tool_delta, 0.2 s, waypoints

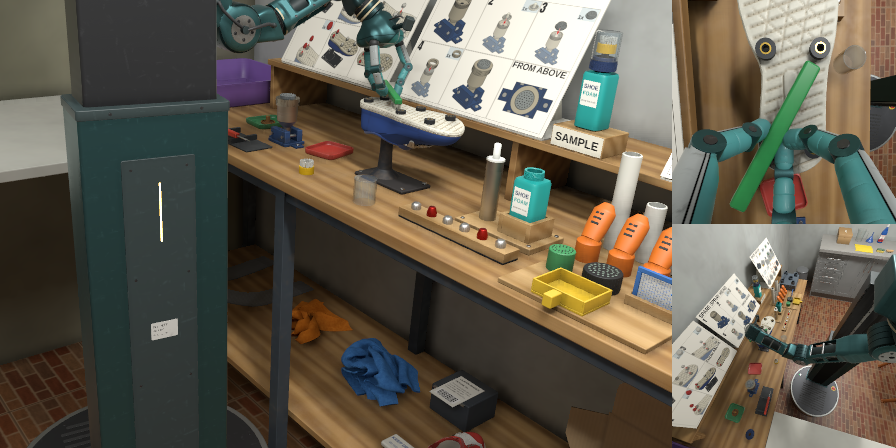R 122 321 1535, 16 94 -30, -98 12 -15, 8, tips 0 -23 155, 6 4 148, -5 3 149. Base. Camera 504, 2 38 93, 100 -6 0

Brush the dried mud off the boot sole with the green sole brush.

R501519498500500500492t500526488i483490487m517490487 B500500500
